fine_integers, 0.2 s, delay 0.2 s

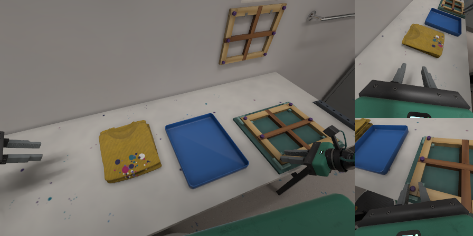R 338 -476 51, 60 38 -71, 53 -85 0, 25. L 488 346 143, 27 -68 -68, -93 -37 1, 43. Base. Camera 131 -18 571, 67 -15 -72, -22 -97 0
33766,-47557,5078,-26141,-7563,-10826,2547,48779,34581,14262,20919,-14114,9091,4284,0,0,0

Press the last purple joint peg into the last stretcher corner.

35129,-55051,7742,-26592,-6540,-11137,2547,48736,34641,14247,20911,-14110,9103,4284,-13,1,0
